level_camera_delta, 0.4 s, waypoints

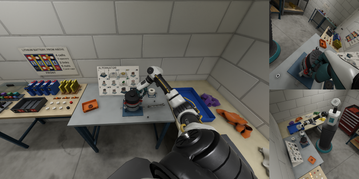R 52 548 543, 0 100 -1, -99 0 -16, 5, tips 15 32 124, 16 59 126, 6 44 74, -10 40 66, -21 39 60. Base. Head -37 41. Camera 733, 0 66 75, 100 0 0

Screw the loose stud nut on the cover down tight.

R502501500501577500495t502516496i502486495m500500497r500500497l501500497
